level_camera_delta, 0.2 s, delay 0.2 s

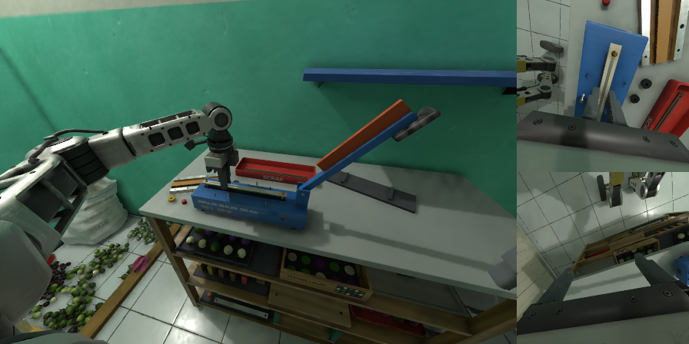R 338 208 74, 0 100 0, -93 0 38, 110. L -103 333 432, 0 100 0, 25 0 97, 15. Base. Camera 429, 0 56 83, 100 0 0

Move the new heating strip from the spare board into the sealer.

R500500500 L500514500500500500485 B500500500
